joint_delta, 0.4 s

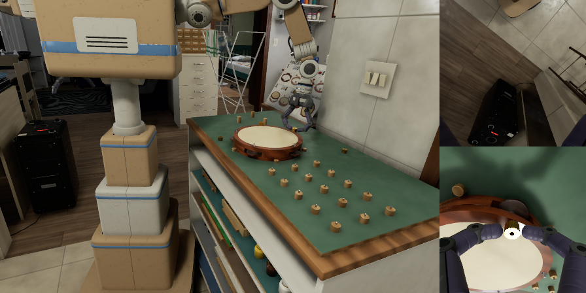R joints 33 109 -114 86 -20 25 -150, -56 -655 940, -13 12 -98, -70 -71 0, 21, tips 0 -20 130, 0 18 130. L joints 99 55 -116 133 -73 -9 136, 266 319 1005, 0 0 -100, -87 49 0, 126, tips 0 101 126, 0 -101 129. Torso joints 643. Base. Camera -1025 -331 1290, 92 -3 -40, -2 -100 3

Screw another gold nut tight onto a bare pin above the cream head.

R567553396578626398495501t500500500i500501501 L500499500500500501501500t500500500i500500499 B500500500
